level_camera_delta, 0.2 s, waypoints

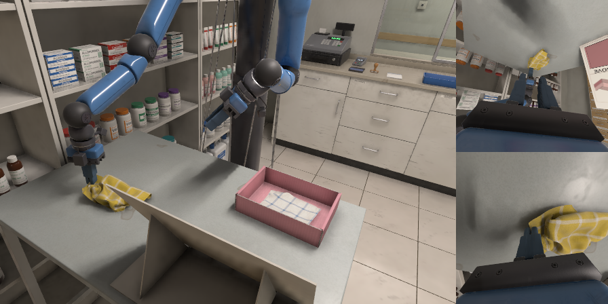R -418 571 784, -1 100 -1, 100 1 -8, 2. L -35 371 817, -70 71 -3, 4 0 -100, 27. Base. Camera 1439, 2 50 87, 100 -4 0

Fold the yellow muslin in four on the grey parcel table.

R504481500500500500498 L500500500501499499500 B500500500
